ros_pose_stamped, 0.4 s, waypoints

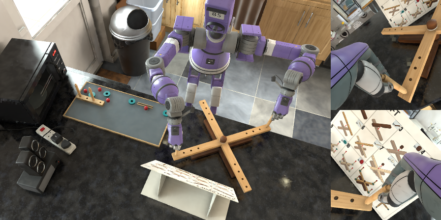R 702 -117 181, 0 0 -100, 98 17 0, 3, tips 15 34 125, 16 58 126, 7 45 63, -10 43 55. L 452 343 181, 1 -1 -100, -99 17 -1, 3, tips 15 -35 124, 16 -60 125, 7 -45 63, -11 -43 56. Base. Camera 1295 -81 1345, -56 -9 -82, -17 99 1
right_pose: {position: {x: 0.7023, y: -0.1173, z: 0.1812}, orientation: {x: -0.643, y: -0.766, z: -0.001, w: 0.002}}
right_gripper: {position: 0.0030}
right_thumb: {thumb_x: 0.0151, thumb_y: 0.0336, thumb_z: 0.1245}
right_index: {index_x: 0.0157, index_y: 0.0585, index_z: 0.1257}
right_middle: {middle_x: 0.0068, middle_y: 0.0448, middle_z: 0.0630}
right_ring: {ring_x: -0.0100, ring_y: 0.0430, ring_z: 0.0555}
left_pose: {position: {x: 0.4522, y: 0.3431, z: 0.1813}, orientation: {x: 0.643, y: -0.766, z: 0.004, w: 0.000}}
left_gripper: {position: 0.0027}
left_thumb: {thumb_x: 0.0152, thumb_y: -0.0348, thumb_z: 0.1240}
left_index: {index_x: 0.0156, index_y: -0.0600, index_z: 0.1248}
left_middle: {middle_x: 0.0065, middle_y: -0.0451, middle_z: 0.0626}
left_ring: {ring_x: -0.0107, ring_y: -0.0427, ring_z: 0.0559}
base: {forward: 0.0000, left: 0.0000, turn_left: 0.000}

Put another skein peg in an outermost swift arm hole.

right_pose: {position: {x: 0.7022, y: -0.1171, z: 0.1734}, orientation: {x: -0.643, y: -0.766, z: -0.001, w: 0.002}}
right_gripper: {position: 0.0000}
right_thumb: {thumb_x: 0.0159, thumb_y: 0.0445, thumb_z: 0.1215}
right_index: {index_x: 0.0175, index_y: 0.0480, index_z: 0.1224}
right_ring: {ring_x: -0.0100, ring_y: 0.0427, ring_z: 0.0557}
left_pose: {position: {x: 0.4521, y: 0.3431, z: 0.1734}, orientation: {x: 0.643, y: -0.766, z: 0.004, w: 0.000}}
left_gripper: {position: 0.0000}
left_thumb: {thumb_x: 0.0155, thumb_y: -0.0438, thumb_z: 0.1211}
left_index: {index_x: 0.0170, index_y: -0.0509, index_z: 0.1222}
left_middle: {middle_x: 0.0065, middle_y: -0.0452, middle_z: 0.0627}
left_ring: {ring_x: -0.0108, ring_y: -0.0428, ring_z: 0.0559}
base: {forward: -0.0001, left: -0.0002, turn_left: 0.000}
